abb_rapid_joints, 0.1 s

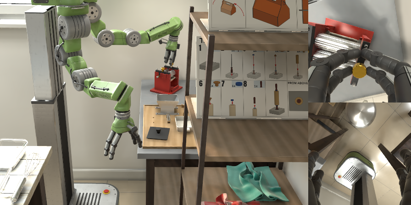R joints 52 -29 78 54 134 128 -138, 315 -492 87, 0 0 -100, -76 -65 0, 126, tips 18 -74 147, 18 74 147, -18 74 147, -18 -74 147. L joints 27 27 44 35 55 -148 -75, 539 456 172, -14 3 -99, 29 96 -1, 0, tips 18 9 142, 18 -5 141, -18 -18 146, -18 18 146. Torso joints 811. Base. Camera 429 -1801 869, 1 92 -40, 100 0 2
T_ROB_R: MoveAbsJ [51.8,-29.0,78.0,53.8,134.1,128.5,-138.2], vmax, fine, tool0;
T_ROB_R: g_MoveTo 126.1;
T_ROB_R: Set_thumb [18.4,-73.9,146.7];
T_ROB_R: Set_index [18.4,73.7,146.7];
T_ROB_R: Set_middle [-18.4,73.7,146.7];
T_ROB_R: Set_ring [-18.4,-73.7,146.7];
T_ROB_L: MoveAbsJ [27.2,27.4,44.3,35.0,55.2,-148.3,-75.5], vmax, fine, tool0;
T_ROB_L: g_MoveTo 0.0;
T_ROB_L: Set_thumb [18.4,8.6,142.4];
T_ROB_L: Set_index [18.4,-5.4,141.5];
T_ROB_L: Set_middle [-18.4,-18.0,146.1];
T_ROB_L: Set_ring [-18.4,17.9,145.8];
Set_torso [810.6];
Set_base [0.0,0.0,0.0];

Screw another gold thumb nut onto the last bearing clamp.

T_ROB_R: MoveAbsJ [51.7,-29.7,80.0,52.4,134.3,128.2,-138.0], vmax, fine, tool0;
T_ROB_R: Set_index [18.4,73.6,146.7];
T_ROB_R: Set_middle [-18.4,73.6,146.7];
T_ROB_R: Set_ring [-18.4,-73.6,146.7];
T_ROB_L: MoveAbsJ [26.3,27.2,39.0,44.3,52.7,-149.0,-107.0], vmax, fine, tool0;
T_ROB_L: g_MoveTo 16.3;
T_ROB_L: Set_thumb [18.4,15.9,145.0];
T_ROB_L: Set_index [18.4,-16.1,144.8];
T_ROB_L: Set_middle [-18.4,-13.4,144.4];
T_ROB_L: Set_ring [-18.4,14.1,144.6];
Set_torso [807.1];
Set_base [-0.1,-0.1,0.0];
